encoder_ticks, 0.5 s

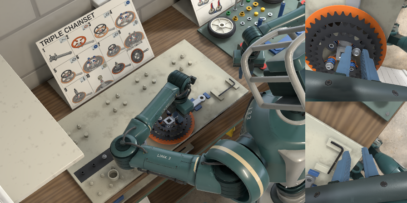R joints 108 67 -116 132 -92 78 -66, 331 -253 77, 0 -1 -100, -76 -65 0, 23. L joints 79 27 -86 109 -100 93 166, 394 60 63, 0 1 -100, -100 9 0, 19. Torso joints 359. Base. Camera -178 693 1347, 43 -39 -81, -71 -70 -4
3272,2808,726,3554,1004,2940,1297,23,2949,2356,1070,3291,916,3103,3941,19,359,0,0,2048

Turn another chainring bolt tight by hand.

3272,2807,726,3554,1004,2940,1297,23,2967,2357,1051,3289,929,3090,3436,0,359,0,0,2048
